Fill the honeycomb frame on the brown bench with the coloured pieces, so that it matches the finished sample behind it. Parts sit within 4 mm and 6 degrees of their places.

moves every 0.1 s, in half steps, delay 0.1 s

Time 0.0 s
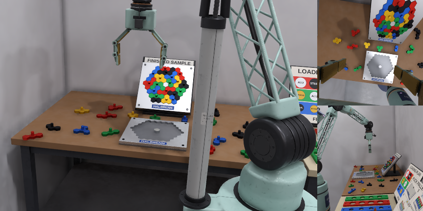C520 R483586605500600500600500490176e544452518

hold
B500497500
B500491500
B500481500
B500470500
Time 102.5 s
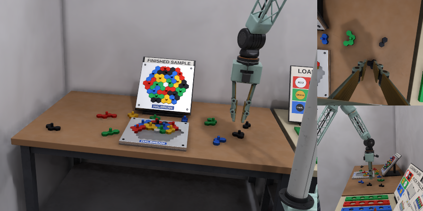C520 R596632593498600500598502481026e621450531

R509508501501502496500
hold
hold
hold
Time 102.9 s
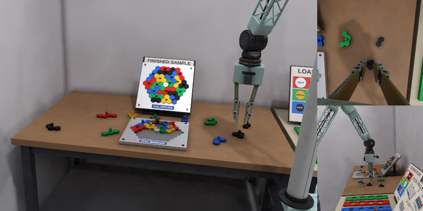C520 R597634593500600500598500479026e622451532

R498514494
R496526489
R497532486
R497526486
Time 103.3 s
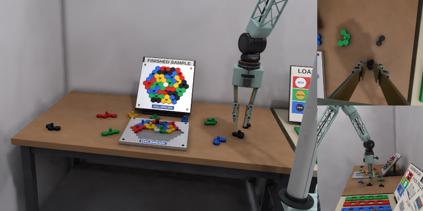C520 R597637592500600500598500479026e620452534

R499524490
R499526496
R499524498
R500518500
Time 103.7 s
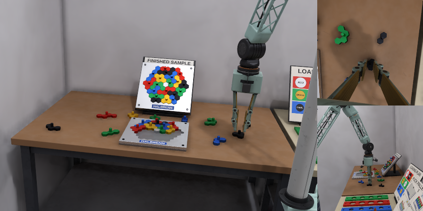C520 R597643590500600500598500479026e618454537

hold
hold
R500500500500500500474
hold
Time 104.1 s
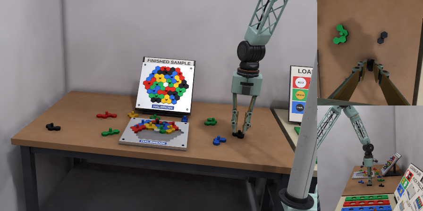C520 R597644590500600500598500479026e618456538

hold
hold
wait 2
R500480500
R498462501
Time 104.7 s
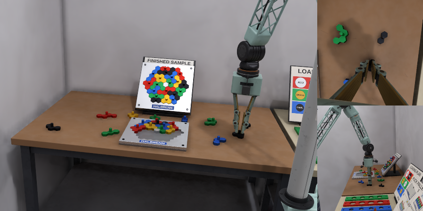C520 R597644590500600500598500479011e618456538

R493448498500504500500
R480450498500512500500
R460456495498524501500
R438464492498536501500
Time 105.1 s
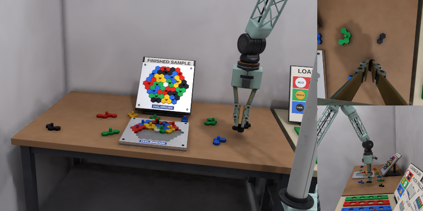C520 R595635590500600500597500476011e620451532

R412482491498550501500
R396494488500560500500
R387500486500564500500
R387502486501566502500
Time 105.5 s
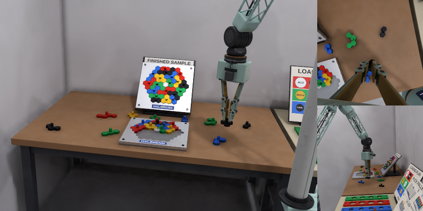C520 R579630588501600500583499445012e611450527

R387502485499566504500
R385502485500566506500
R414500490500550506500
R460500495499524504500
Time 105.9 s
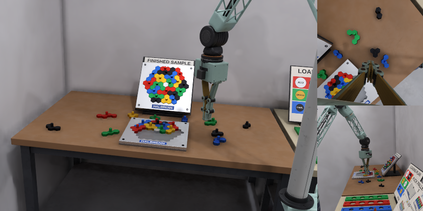C520 R556630585502600500549499413000e598454525

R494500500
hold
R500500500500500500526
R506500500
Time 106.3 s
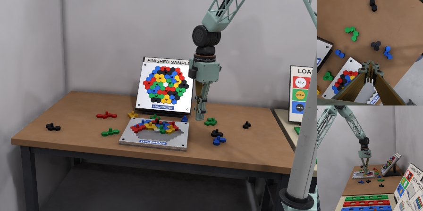C520 R550631584501600500539499408000e596455525

R513502502
R536504506500504500500
R555506511501506502500
R575510514501508502500
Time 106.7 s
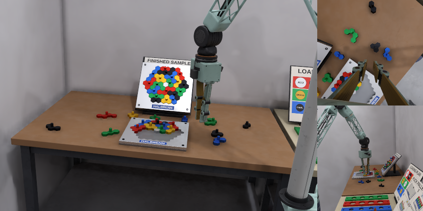C520 R553631585502600500538499407026e597455525

R588510516501508502500
R584510515500508500500
R568508512500506500500
R541506507499504498500
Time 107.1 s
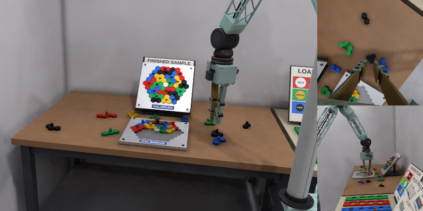C520 R570633588500600500533500406026e606453528

R525504504499502498500
hold
hold
hold
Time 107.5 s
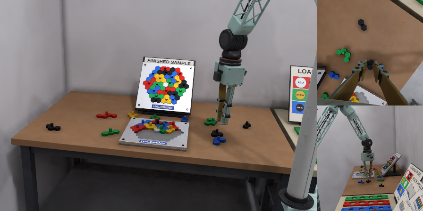C520 R576634589499600499531500405026e610453530

R500500500
hold
R495512498
R490524497
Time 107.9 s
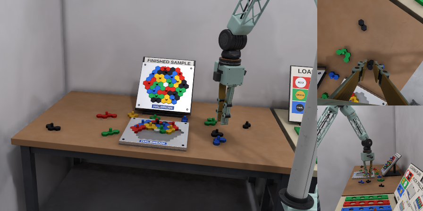C520 R576634589500600500531500405026e609453530

R486530496
R488528496
R490526497
R495526498
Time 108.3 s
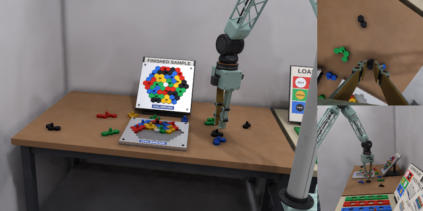C520 R574639588500600499531499405026e606456533

R497522499
R500518500
hold
hold
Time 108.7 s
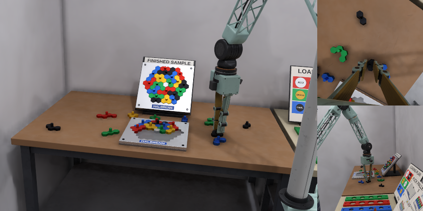C520 R573644588500600499531499405026e604458535

hold
R500500500502500499474
hold
hold
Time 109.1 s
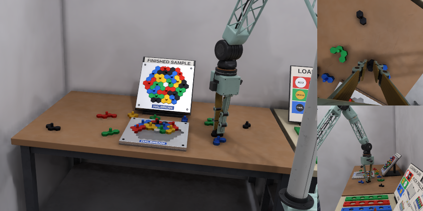C520 R573644588500600500531500405025e604458535

hold
hold
hold
R500482500
R498462501
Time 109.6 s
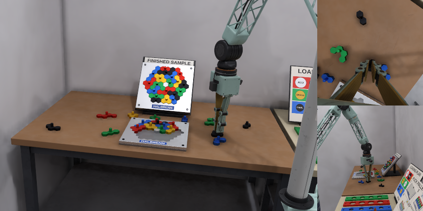C520 R573644588500600500531500405011e604458535

R491448499500502500500
R480450497498506501500
R458456494497510499500
R435466489497514499500
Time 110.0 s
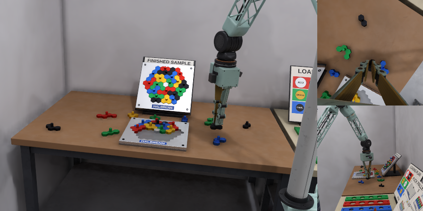C520 R570634588500600500528500404011e606454529

R407482488499518498500
R390494483500522500500
R381500482501524502500
R384502483499524504500
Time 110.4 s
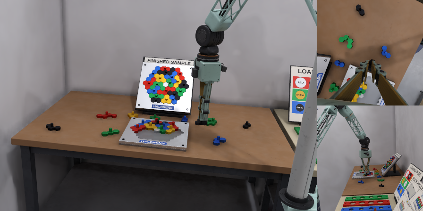C520 R551630585502600500515500401011e597455525

R402506486500522506500
R424516488500516506500
R451518492500510506500
R473514497499506504500
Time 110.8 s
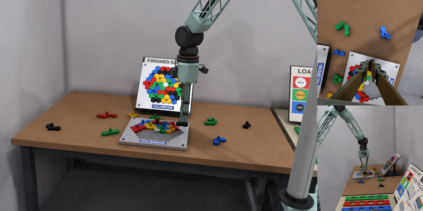C520 R532632582502600500501500400011e586460524

R491508499
hold
hold
R500500500
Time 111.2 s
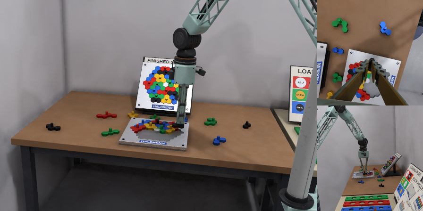C520 R530634582500600500499500400011e584461524

R500504500
R500508500
R500510500
R500512500
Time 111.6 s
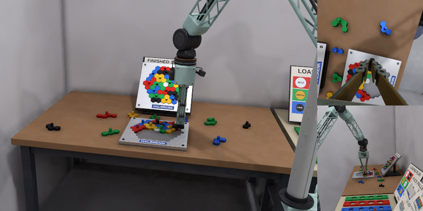C520 R530635582500600500499500400011e583461525

R500512500
R502512499
R502512499
R500512500
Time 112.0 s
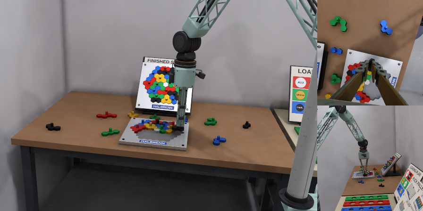C520 R530637582500600500499500400011e583463526

R498512501
R500512500
R500512500
R500510500
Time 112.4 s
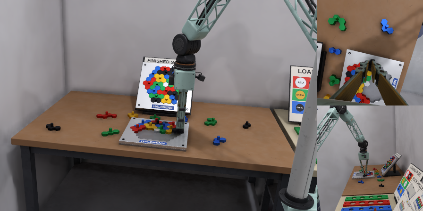C520 R530640582500600500499500400011e581464527

R500508500500502500500
R501508502500504500500
R501508502
R500504500
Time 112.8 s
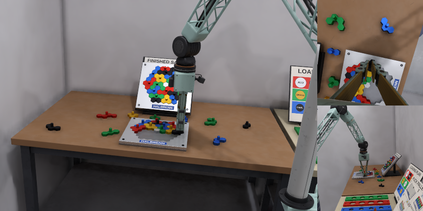C520 R530642582500600499497499400011e581465528

hold
hold
R500500500500500500510
R500500500500500500508
hold
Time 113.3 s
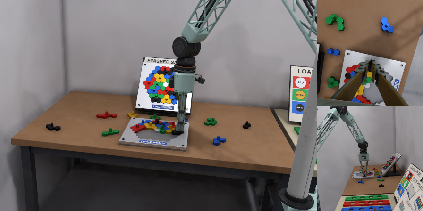C520 R530642582500600500497500400011e580465528

hold
hold
hold
R500480500
R501458502
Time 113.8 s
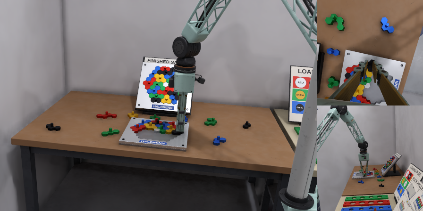C520 R530642582500600500497500400019e580465528

R506448504500502500500
R512460511500504500507
R527476522500508500500
R544484535500512500500
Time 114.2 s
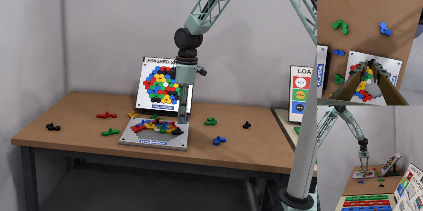C520 R532633583500600500496500400020e585461525

R561494548497516499500
R573500557497520499500
R583502566500522500500
R588500571502524499500
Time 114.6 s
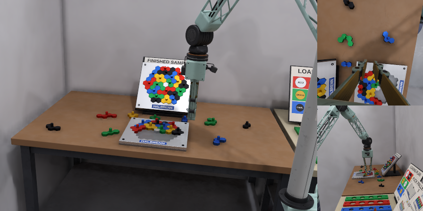C520 R545632593499600499483499401026e592460529

R588500571501524497500
R588500571501524497500
R583502568501524497500
R579500561503522497500
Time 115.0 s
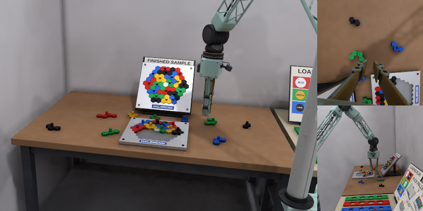C520 R563632608499600499467498406026e602461538

R562504550503518497500
R550506540503514497500
R531508527
R518510515501504497500
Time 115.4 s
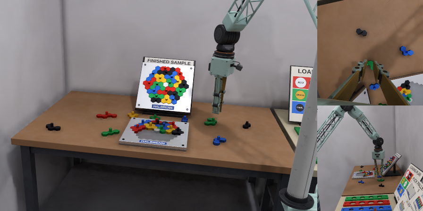C520 R575632618499600499455498411026e610462544

R506508504
hold
hold
R500498500502500499500
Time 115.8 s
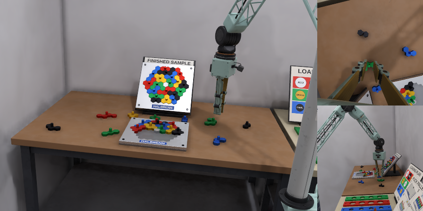C520 R577634619500600499454499411026e611464546

R500502500
R494512502
R489526506
R486530509
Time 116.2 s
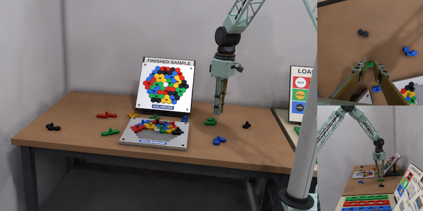C520 R576635619500600500454500411026e610464546

R487528507
R491526503
R494528502
R498522501
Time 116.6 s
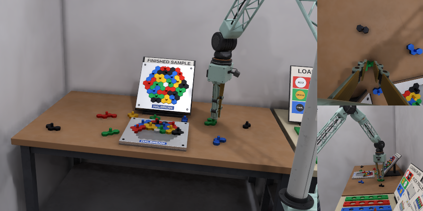C520 R574641620500600499454499411026e607468550

R500514500
R500508500
hold
hold
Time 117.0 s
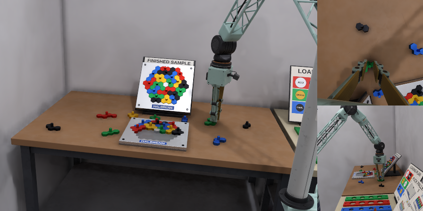C520 R574644621500600500454500411026e606470551

R500500500500500500474
hold
hold
hold
hold
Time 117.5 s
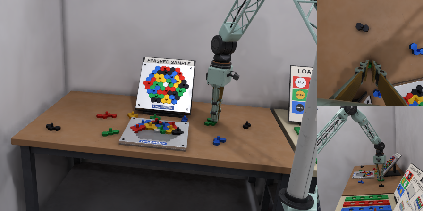C520 R574644621500600500454500411011e606470551

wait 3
R500480500
R500462500
R494448496500496500500
R485448493500490500500
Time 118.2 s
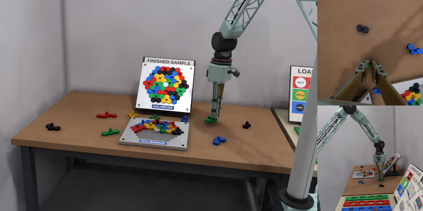C520 R574639620500600500455500411011e607468550

R465456485500478500500
R447464476500464500500
R426480469499450498500
R411492459499440498500
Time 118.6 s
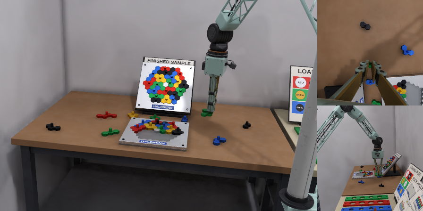C520 R565631617500600500473500404011e606463543

R399500455500434500500
R394500452499430503500
R392498451499428503500
R391500449499428503500
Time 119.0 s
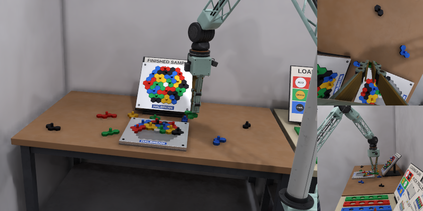C520 R545630607501600501521500402011e594464537

R391500449499428503500
R392500451499428504500
R392500451497428503500
R394500450497428503500
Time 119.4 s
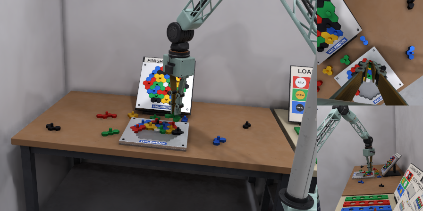C520 R523630597501600501567500426011e582467531

R397500453499432503500
R405502459499438504500
R422508466499448504500
R440516474499460503500
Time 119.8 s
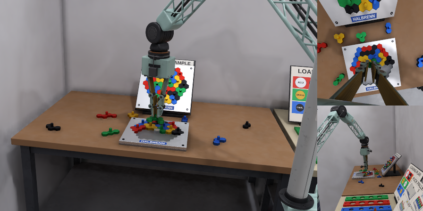C520 R502630588501600501594499465011e570471526

R462516482499474503500
R480512490499486503500
R492506496
R498502501
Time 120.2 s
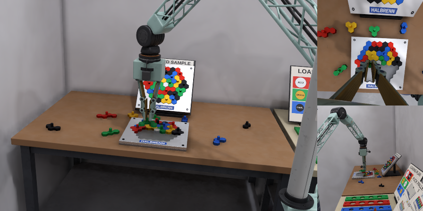C520 R495633584501600500598499481011e564475525

hold
hold
hold
R500504500
R499508498
